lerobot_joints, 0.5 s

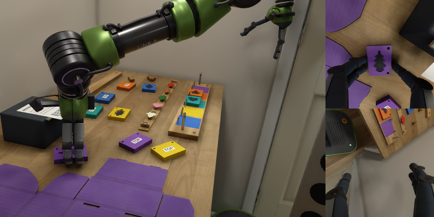R joints 2 -42 136 -1 -110 -2, 230 -224 207, 41 0 -91, 91 0 41, 126, tips 0 -75 146, 12 74 147, -12 74 147. L joints 57 11 58 40 -80 70, 360 524 17, 0 0 -100, 74 -67 0, 55, tips 0 37 146, 12 -35 147, -12 -35 147. Torso joints 816. Base. Camera -105 880 373, 52 -76 -39, -80 -59 9
{"right_j1.pos": 2.0, "right_j2.pos": -41.7, "right_j3.pos": 135.8, "right_j4.pos": -0.6, "right_j5.pos": -109.9, "right_j6.pos": -2.2, "right_grip.pos": 100, "right_thumb_x.pos": 0.0, "right_thumb_y.pos": -74.9, "right_thumb_z.pos": 145.6, "right_index_x.pos": 11.5, "right_index_y.pos": 73.7, "right_index_z.pos": 146.7, "right_middle_x.pos": -11.5, "right_middle_y.pos": 73.7, "right_middle_z.pos": 146.7, "left_j1.pos": 56.9, "left_j2.pos": 11.2, "left_j3.pos": 58.0, "left_j4.pos": 40.0, "left_j5.pos": -79.5, "left_j6.pos": 69.7, "left_grip.pos": 43, "left_thumb_x.pos": 0.0, "left_thumb_y.pos": 36.6, "left_thumb_z.pos": 145.6, "left_index_x.pos": 11.5, "left_index_y.pos": -35.2, "left_index_z.pos": 146.8, "left_middle_x.pos": -11.5, "left_middle_y.pos": -35.4, "left_middle_z.pos": 146.8, "t1.pos": 816.2, "forward.pos": 0.0, "left.pos": 0.0, "turn_left.pos": 0.0}

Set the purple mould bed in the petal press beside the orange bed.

{"right_j1.pos": 2.0, "right_j2.pos": -41.7, "right_j3.pos": 135.8, "right_j4.pos": -0.6, "right_j5.pos": -109.9, "right_j6.pos": -2.2, "right_grip.pos": 100, "right_thumb_x.pos": 0.0, "right_thumb_y.pos": -74.8, "right_thumb_z.pos": 145.6, "right_index_x.pos": 11.5, "right_index_y.pos": 73.6, "right_index_z.pos": 146.8, "right_middle_x.pos": -11.5, "right_middle_y.pos": 73.6, "right_middle_z.pos": 146.8, "left_j1.pos": 56.9, "left_j2.pos": 11.2, "left_j3.pos": 57.8, "left_j4.pos": 40.1, "left_j5.pos": -79.5, "left_j6.pos": 69.6, "left_grip.pos": 26, "left_thumb_x.pos": 0.0, "left_thumb_y.pos": 34.0, "left_thumb_z.pos": 145.2, "left_index_x.pos": 11.5, "left_index_y.pos": -32.0, "left_index_z.pos": 146.9, "left_middle_x.pos": -11.5, "left_middle_y.pos": -27.0, "left_middle_z.pos": 146.8, "t1.pos": 816.2, "forward.pos": 0.0, "left.pos": 0.0, "turn_left.pos": 0.0}
